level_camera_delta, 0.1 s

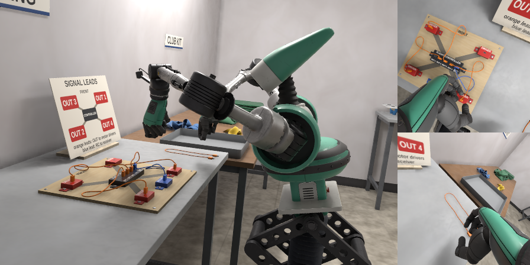R 34 331 1584, -13 99 -4, -16 2 99, 12, tips 18 28 107, 17 66 108, 6 44 74, -10 40 66, -21 39 60. L -107 266 1376, 40 69 60, 52 -71 47, 12, tips 18 -28 106, 17 -66 108, 6 -44 74, -10 -40 66, -21 -39 60. Base. Camera 419, 1 19 98, 100 -8 0

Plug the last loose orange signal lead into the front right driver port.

R522504521501519495501t500500500i500500500m500500500l500500500 L500500500500500500499t500501500i500500500m500500500r500500499l500500500 B500500500
